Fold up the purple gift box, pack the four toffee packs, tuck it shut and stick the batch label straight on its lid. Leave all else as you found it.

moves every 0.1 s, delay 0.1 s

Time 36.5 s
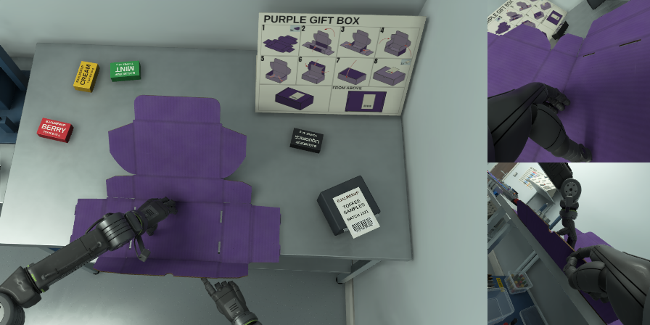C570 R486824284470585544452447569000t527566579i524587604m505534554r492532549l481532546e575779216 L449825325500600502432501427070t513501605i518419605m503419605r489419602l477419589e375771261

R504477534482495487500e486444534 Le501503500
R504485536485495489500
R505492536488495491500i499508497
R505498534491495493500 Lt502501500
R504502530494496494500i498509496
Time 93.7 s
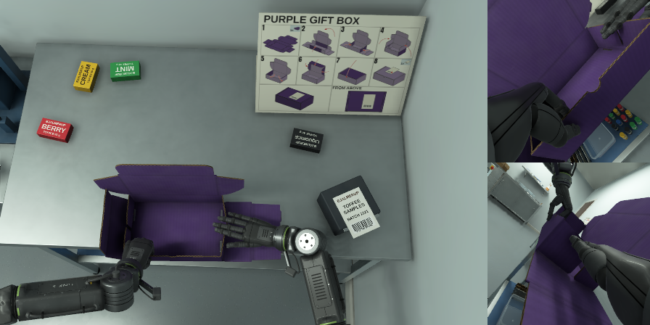C570 R501828314449585512417448520026t547587563i518624577m504628587r486621582l467602573e553802234 L444816301501600506483506402000t513471603i517460604m504462603r489462603l477460592e366759257

Ri508494506r497495506l500500499
Ri509494506m499499500l500500499 Lt500483494i499513494m500505497
Ri509494505m499503496r497495505 L499498499t500497499i500502499m500501499
R498507498i510494505r496495505 L499495499t500501500i500499500m500499500r500499500l500499500
Ri510495503m500504494 L499489500t500501500i500498500m501499500r500498500l500498500
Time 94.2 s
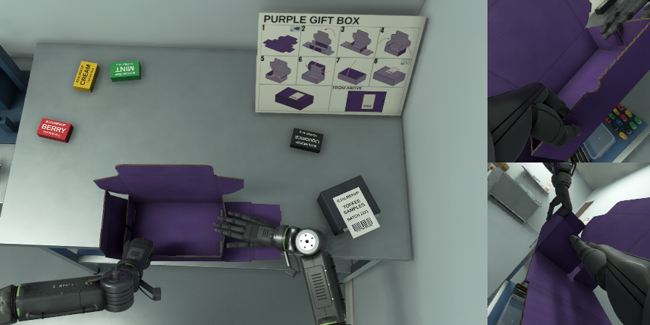C570 R501828314449585512417448520025t547587563i520622579m503627588r485622581l467603571e553802234 L444816301501600505483506402000t513472604i517459605m504461604r489462602l477460592e366759257

Ri510496502m500503495 L499480500t500501500i500498500m500498500r500497500l500497500
Ri509495505m501503495 L499468500501501500500t500501499i500497500m500497500r500496500l500497500
Ri508494506m501502496 L499458502503503499500t499505500i500488501m500489501r500491500l500488501
Rm501502496 L497452505506508498500t499511500i500486501m500486501r500484500l499482500e489479490
Ri506493508m501502495r497494507 L495450507509514497500t499512500i500485501r500481501l500484500
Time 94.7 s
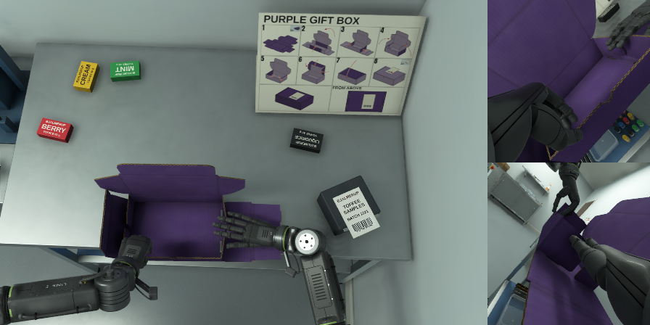C570 R501828314449585512417448520025t547587563i525622577m504628587r485622581l467603571e553802234 L443804302502600508480508402017t513479604i517449605m504451604r489452602l476448593e364754255

Ri505493508 L493451509512518496500t500506500i500491500m500489501r500488500l501493499
Rm500501498 L487454512514519496500t500499500m500492501r500494499l501495499
Ri504493509m500499501r497494506 L476461518515519495500t500496500
Ri504493509m500498504 L464468524515518494500
Ri503492510m500499502 L453476530514516493500t500498500
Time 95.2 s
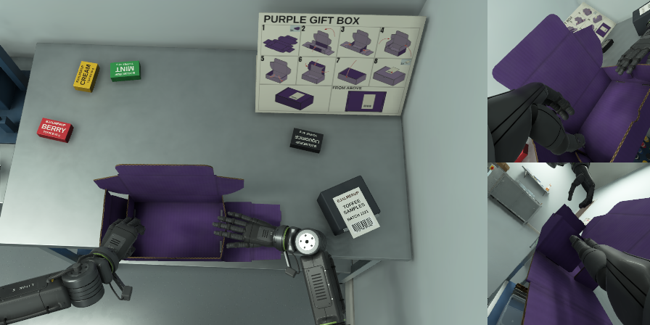C570 R501828314449585512417448520027t547587563i524623578m504629585r485622581l467603571e553802234 L438787308511597524458526413031t512483604i517440605m504440605r489440602l477437591e353752247

Ri504491510r497493507 L452483536512513494500e470509474
L460489543
Ri506490510 L472495547505504497500
Ri506490510r497494506 L483500548
L491502545
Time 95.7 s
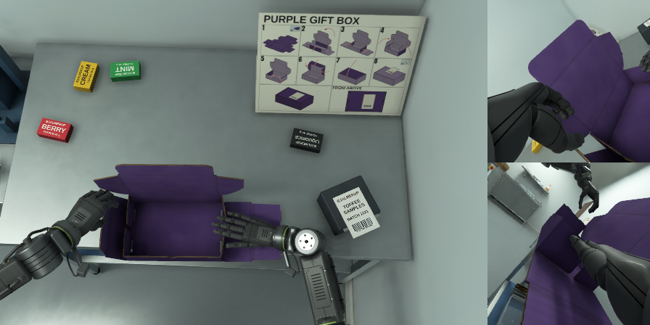C570 R501828314449585512417448520025t547587563i521621580m504629585r485621582l467603571e553802234 L424783324520593531450537422030t513482604i517440605m504439605r489439602l477437591e347754242

L497503541
Ri507491509r497495505 L500504538
L501504537
L501504530
R499507499 L499501513r500499501
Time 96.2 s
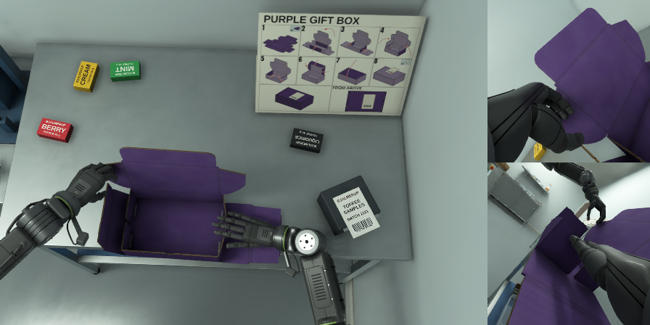C570 R501828314449585512417448520024t547587563i523619583m504629585r486622581l467603571e553802234 L423784339520593531450537422030t513482604i517440605m504439605r489440602l477437591e355756249

L496497491e494496495
Ri505494506r497493508 L493493469e479493482
L492491455500502500500e471494474
Ri504495505 L493493450501507499500e470498472
Rr496493508 L495496452501513499500
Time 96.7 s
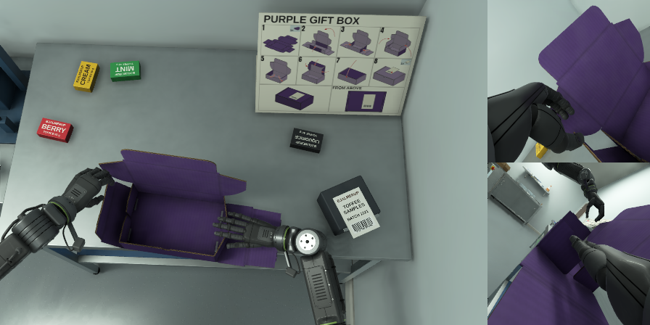C570 R501828314449585512417447519025t547587563i524619583m504629585r486622581l467603571e553802234 L421782330521592532449539423030t513482604i517440605m504439605r489439603l477437591e348755243

Ri503494506 L498501460501519498500
Ri503494505 L500503468501522498500
Rr495490510 L501505473501524497500
Ri504496504r495490510 L501505476502525497500
Ri503496504r495490509 L500506478502526497500
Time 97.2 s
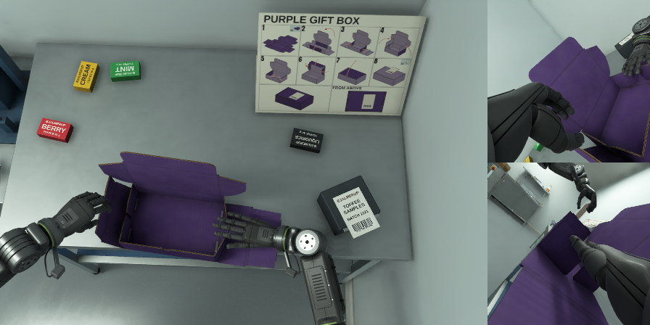C570 R501828314449585513417447519024t547587563i523618584m504629585r486622582l467603571e553802234 L421783316531591527431541441030t513482604i517440605m504439605r489439603l477437591e341759236

Ri503497503r494492508 L493507481503524496500
Ri503497503r494493506 L480511487503521495500
Rr494494505 L465518495503517494500
Ri504498502 L455525502503512493500
Rr494494505 L456533506503507492500e493524489
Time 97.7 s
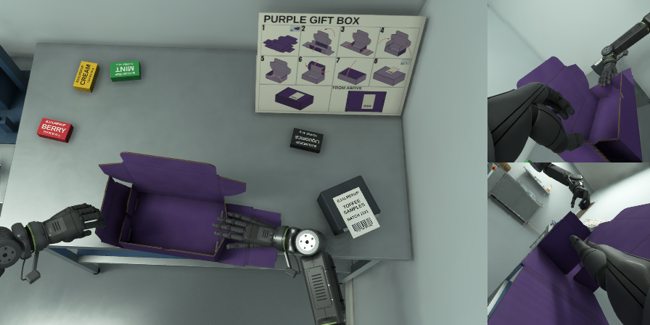C570 R501828314449585512417448519025t547587563i523620582m504629585r486621582l467603571e553802234 L413788312543588521420548463030t513482604i517440605m504439605r489439603l477437591e338769233

L469540506504504491500e495523490
Ri504497503r494494506 L483546504504501491500e498528492
L493548503505500490500e502535495
Rr494494506 L498544502504500491500e504536495
L499531501
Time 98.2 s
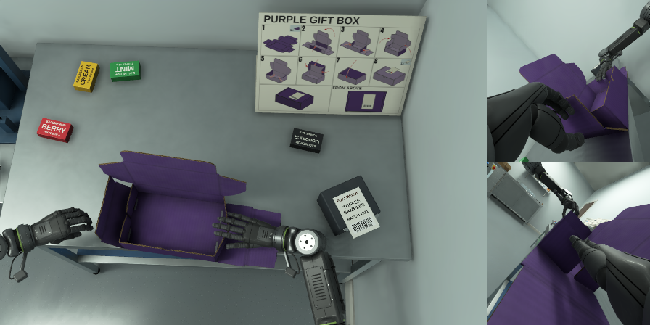C570 R501828314449585512417448519025t547587563i523621581m504629585r485622581l467603571e553802234 L405804314555580524426560468030t513482604i517440605m504439605r489439603l477437591e337780229

Ri503497504r495492508
hold
hold
Ri504497504
hold
L500500500
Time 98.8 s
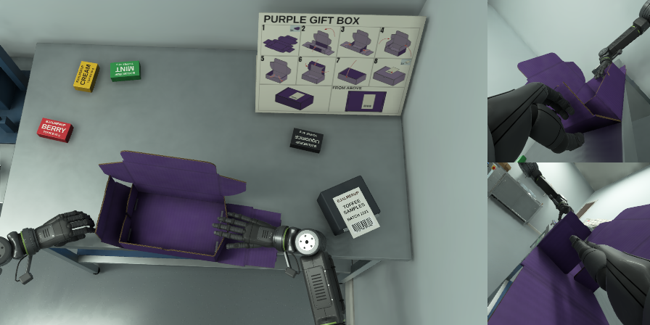C570 R501828314449585513417448519026t547587563i522623579m504629585r485621582l467603571e553802234 L405808314557579525428562469030t513482604i517440605m504439605r489439603l477437591e338784229

Ri504495505
Ri504495506
Ri504494506r495493508
hold
Rr495493507
Ri504496504r496490510
Rr496489511 L501500500
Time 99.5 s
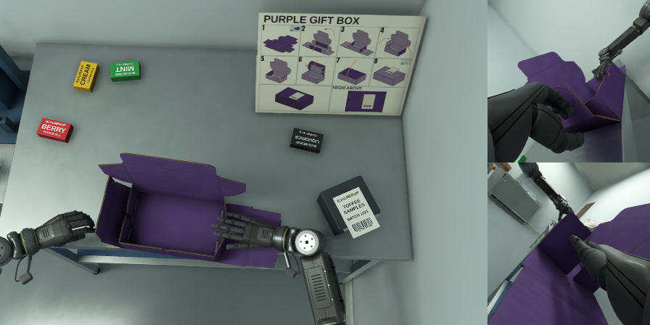C570 R501828314449585513417448518025t547587563i523620582m504629585r486622582l467603571e553802234 L405808314557579525428562469030t513482604i517440605m504439605r489439603l477437591e338784229

Ri503496504r495489510
Ri503496503r494493506
Rr493494505 L509499501501503499500
Ri503498502r493494505l500501500 L520498502501507497500e512514511
Ri502499502r493494505 L530498503502511495500e520520519
Rr493494505 L535498504502513494500e525523522
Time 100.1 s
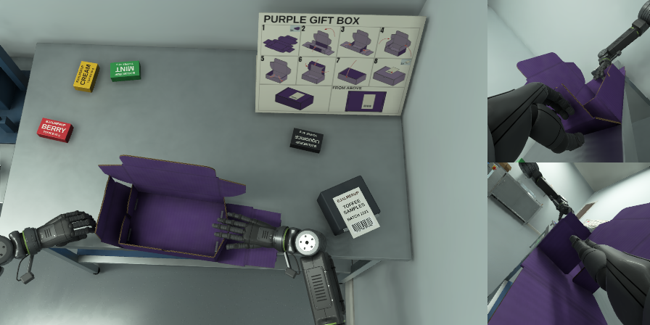C570 R501828314449585513417447518024t547587563i524619582m504629585r486621583l466603572e553802234 L408808314559578523428563472030t513482604i517440605m504439605r489439603l477437591e340787232

Rr493494504 L537499504501513496500i501498500e527519524
Ri501497504r493494504 L538499504500513497500e528513526
Rr493493504 L537500504500512499500
Rr492494503l501500499 L536501504500511500500i500497501
Rr493494503l501501498 L529504503500508505500i500497501
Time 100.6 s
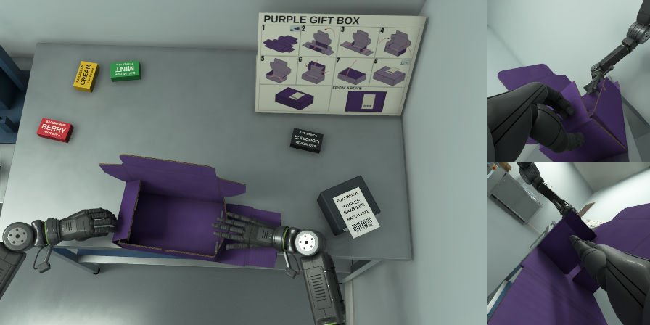C570 R501828314449585513417448519026t547587563i522621581m504629585r485621582l466603572e553802234 L422807315566574513427567486030t513482604i518440605m504439605r489439603l477437591e351792241

Rr494494504l501500499 L522508501499505512500
Ri503495505r495496503 L514510500498503518500i500498500
Rr495496504 L511511500497501523500
Rr496497503 L510513500497501525500
Ri504496504r496496504l501501498 L509513500496500526500t501499501i500501500m500499501r500501499l500501500
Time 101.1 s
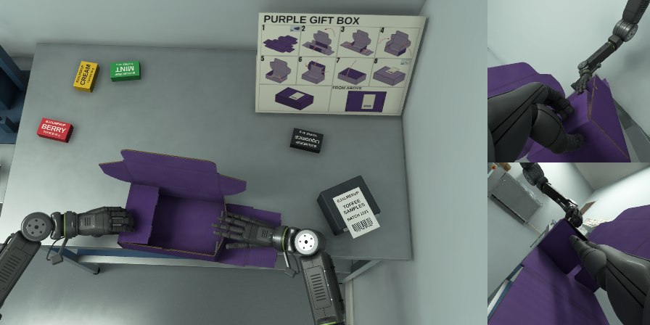C570 R500828314450585512417448519025t547587563i521620581m504629585r483621581l466602573e553802234 L429810316552585507415552489033t511484604i518438606m504440604r489439603l477437591e355786247

Rr496496504l501501498 L508515500496500526500t502494499i500504499m500500501r500506499l500505500e511474515
Rr497496505l501501497 L507517501496500526500t502490499i500505499m500502500
Rl501502497 L505519500497500523500r500501500
Rr497495506l501502497 L503523499498501518500
Ri504495505r497495506l501502496 L500524498499502510500
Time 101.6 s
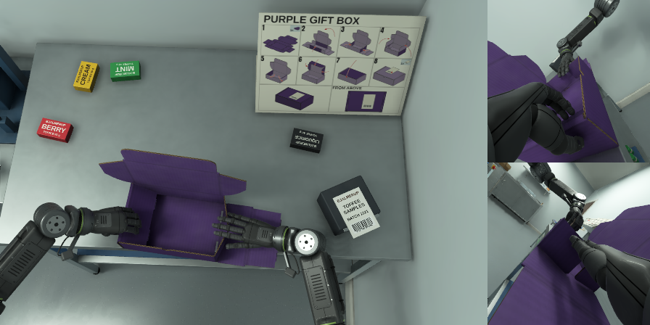C570 R501828314450586512417448519025t547587563i522620581m504629585r484622580l467602573e553802234 L430815316521598503403522488032t510485604i518442605m504440605r489440602l477442591e359778252

Rr497494506l500502495 L496524498499502503500t503489499i500501500
Rr498494507l500503494 L496519498500502499500t503488498i500502500m500501500
Ri504496504l500503494 L497513498t503489498
Rl500502495 Lt503493499i499500500l499500500
Rr497494507l500501498 Lt503496500i500498500m500499500
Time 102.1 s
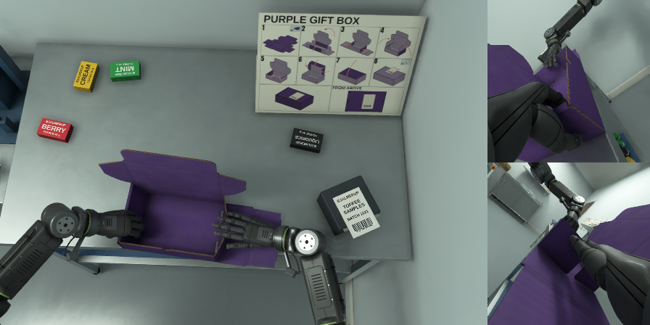C570 R501828314450585512417448519025t547587563i523620582m504629585r485623580l467605567e553802234 L429821315517598503402517491025t510480604i518444605m504441605r489440602l477440591e359780252

Ri503497504r497493508 L500504499499500500500t502499500i500497500
Rl500499504 Lt502499500
Ri503496505l500498505 Lt502500500m500499500
Lt502499500
Rl500498503 Lt502493499i500502500m500501500l500501500
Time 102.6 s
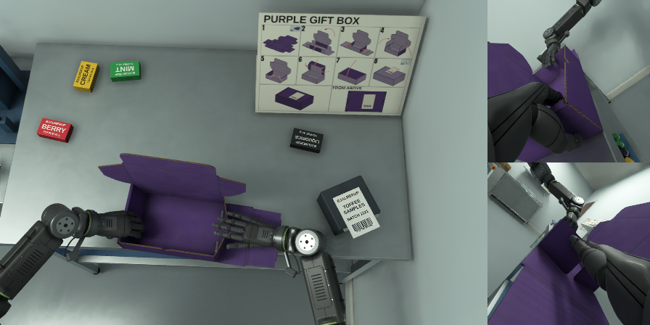C570 R501828314449585512417448519025t547587563i523621581m504629585r486622582l466605569e553802234 L429822315517599502402517491029t511482604i518441605m504440605r489440602l477439591e360781252

Rr495494506 Lt503481495i500508498m500504499r500502500l500502500
Rl500499502 Lt503478494i500509498m500505499
Lt504478494i500509498m500505499r500503500
Lt504478493i499507498m500505499r501503499
Rl501497503 Lt503478493i499507498m500505499r501503499l500502500
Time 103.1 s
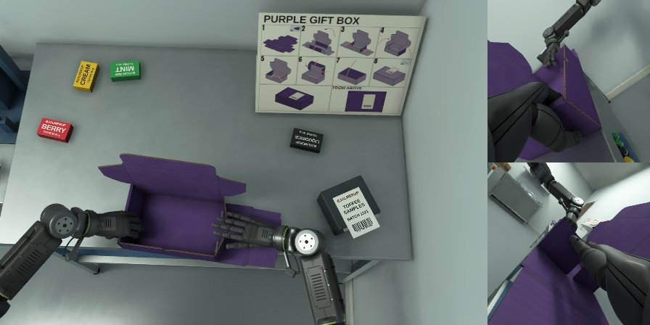C570 R500828314449585512417448519025t547587563i522621581m504629585r486622582l466603572e553802234 L428822315517599502402517491017t512476603i518449603m504445604r489442602l477440591e359781252

Rr494494506 Lt503477492i500507498m500505499r500503499l500503500
Lt502477491i500507498r500502500
Rl500500499 Lt502475490i500507498m500504499l500503500
Ri504495505r495495505l500501498 Lt502475489i500507498r500501500l500503500
Rl500502497 L502499500500499498500t503473488i500508497m500504499r500502500l500503500
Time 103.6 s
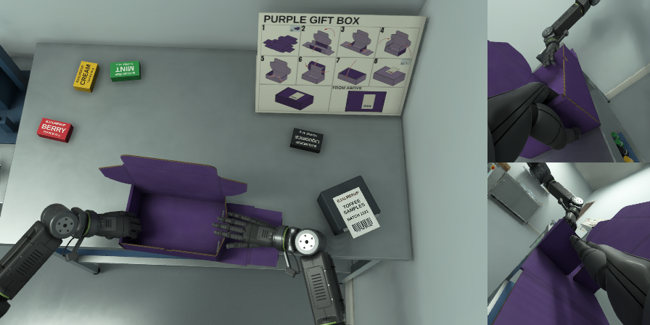C570 R501828314449585512417448519025t547587563i522621581m504629585r485622582l466601574e553802234 L428822315516599502402517491010t512473603i517453603m504449603r490445601l477442591e359781252

Rr495495505l501503497 L501499500500499493500t503472487m500505499
L501498500501499488500t503471487i499508497r500502500l500503500
Ri505495505 L500498500501499485500t503470486i499508497r500502500
L499498500501499484500t504469485r500502500
Li500506497m500502499r500502500
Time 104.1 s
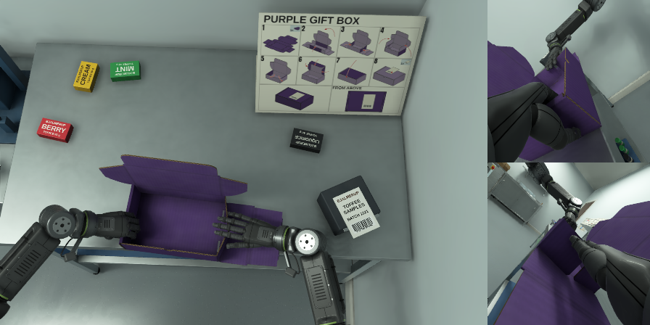C570 R501828314449585512417448520025t547587563i522620581m504629585r485623581l466602572e553802234 L429822315525597502404525492008t512474604i517456602m503452603r490448601l477442591e358784251

Ri505495506r495494506 Li500505498m500501499r500502500
Lt504467484i500504498r500502500
Ri505495506r495493506l502501499 Lr500503499l499505500
Ri505493507r495493506 L500499501500497495500
Rl502501500
Rr495493506 L500498501500497496500l500505500
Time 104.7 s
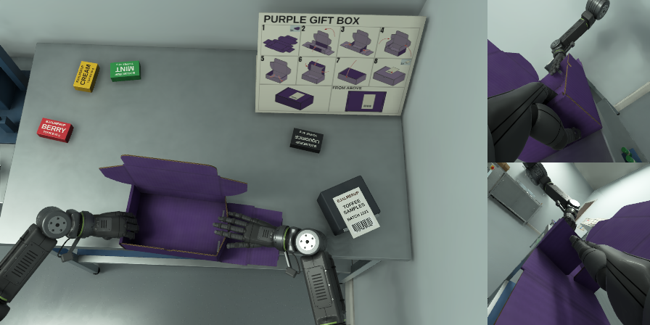C570 R501828314449585512417448520026t547587563i522621580m504629585r485620583l466603572e553802234 L429822315530595503405531494008t512475604i517456602m503452603r490450601l477440591e358785250

Rl502501499 L500494501500497498500t503467484
Rl502502497 L501491500500497499500
Rr495494506l502502498 L501491500500497499500
hold
Li500503498
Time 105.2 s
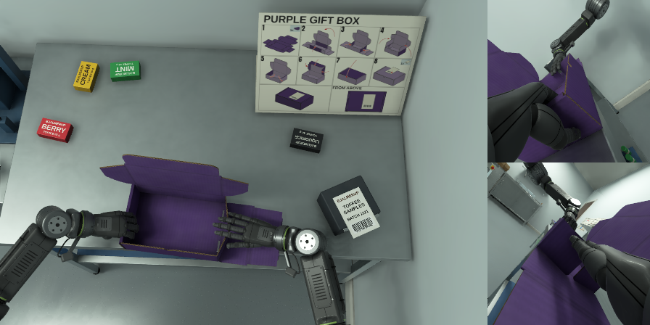C570 R501828314449585512417448520025t547587563i522620581m504629585r485620583l467603573e553802234 L429820315528596503404528493008t511475604i517456602m503452603r490450601l477440591e358784250

Rl502502497 Lt504467483l499505500
Rr495494507
Li499503499m501500500
Rr494495506l501503496
L500497501499497499500t502477491i500502499m500501500r500501500l500503500
Rr495492508 L501498501499497505500t500494499i500501500m499500500l500501500
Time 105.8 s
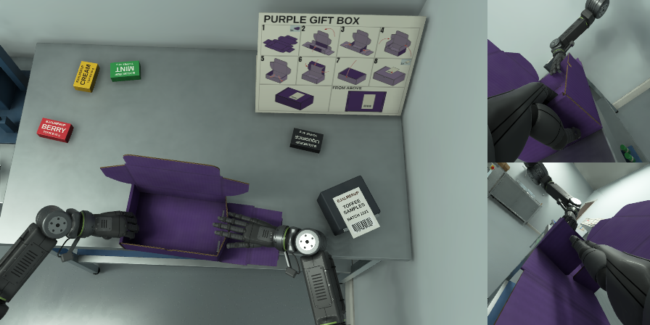C570 R501828314449585512417448520025t547587563i522620582m504629585r485623580l467602573e553802234 L429820315528596503404528493008t511475604i517456602m504452603r490450601l477440591e358783250

Ri505496505l501503495 L502498501499497510500t500501500i501499500r500499500l500499500
Rl501503495 L502499501499498510500t500501500m500498500r500499500l500498500
Rr494493506l501503495 Lt500501500i501498500r500498500e504489505
Ri505493507r494495505l501503494
Ri504492508r494494505l501503494 Lt500499499l500501500
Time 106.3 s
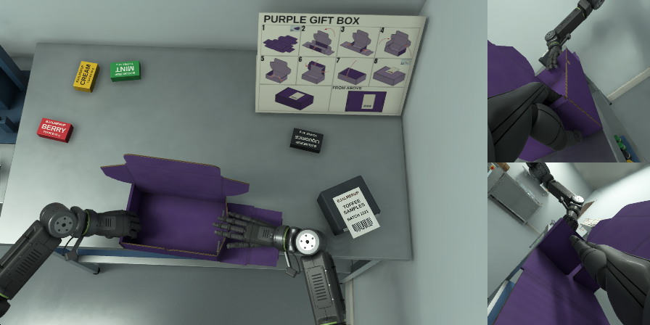C570 R501828314449585512417448520026t547587563i523622579m504629585r485621582l467603573e553802234 L429820315517598502402517491015t511479605i518453603m504450603r490447602l477438591e359779252

Rl501504493 Lt500498499l500503500
Ri504495505r495494506l501504493 Li499500499r500500499l500504500
Rr495494506l501504492 Lt500497499
Rl501504492 Lt501498499i499497501m499497501r500499500l500501500
Rl501504492 Lt502496500i500495503m500497502r500499501l500505501
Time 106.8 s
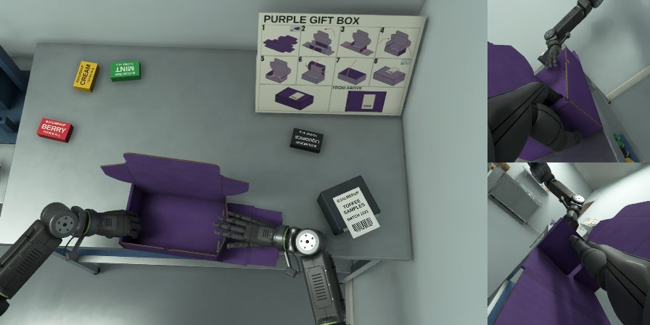C570 R501828314449585512417448520025t547587563i523620581m504629585r485622581l466605570e553802234 L429820315517599502402517491015t511478604i518452602m504449603r489446601l477442591e359779252

Rl500504492 Lt502492499i500498502m500499501l500507501
Rl500504492 Lt502486497i500502500m500502500r500501500l500503500
Rl500503492 Lt502488497
Rr496493507l500502493 Lt502487496i500503498r500502499l500503499
Lt503477491i500507497m500504498r500503499l500502500
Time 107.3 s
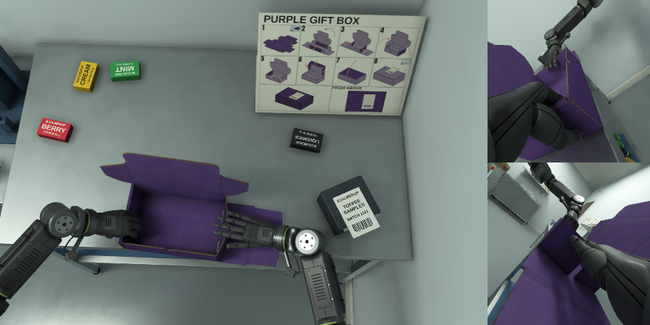C570 R501828314449585512417448520025t547587563i523620581m504629585r484622581l466608564e553802234 L429820315517599502402517491013t512475604i517451604m503449604r489446602l477444592e359779252

Rl500501496 Lt505469486i499511495m501506497r500504499
Rl500497505 Lt505470486l500503500
Rl501493512 Lt505470485i499510496m500506498
Lt505470485i500508497m500504499r500502500l500504499
Rr497494506l500496507
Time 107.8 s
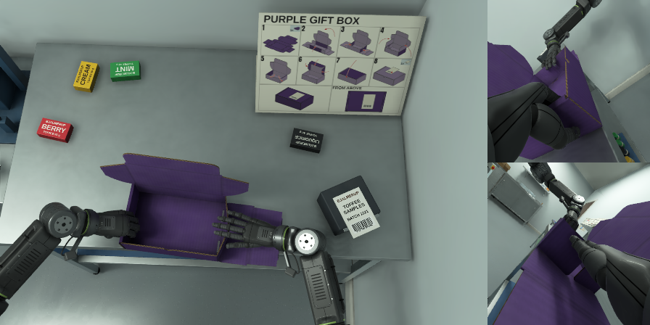C570 R501828314449585512417448519025t547587563i522620581m504629585r484621582l466606566e553802234 L428820315516599502402516492006t512472603i516456602m504453603r489449601l477444592e359779252

Rl500497505 Lr501503499
Rl500496505
Rl500497505 L502499500500499498500
Rr497495505l501496505 L501498500500499493500l499502500
L501498500501499489500m500503499
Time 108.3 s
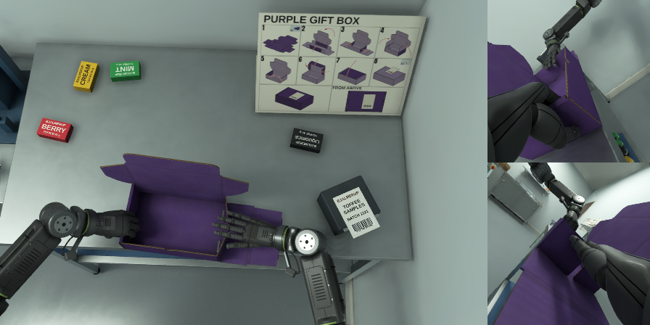C570 R501828314449585513417448519025t547587563i522620582m504629585r484620583l466606568e553802234 L428820315517599502402517492006t512472603i516456602m504453603r490449601l477445591e359779252

Ri505496504r498496505l501494507 L500498500501499485500
L500497500501499484500
Ri505497504r498496505
Rl501494507 L500497501m500502499l500504500
Rr497495505l501493508 Lt505468484r499501500
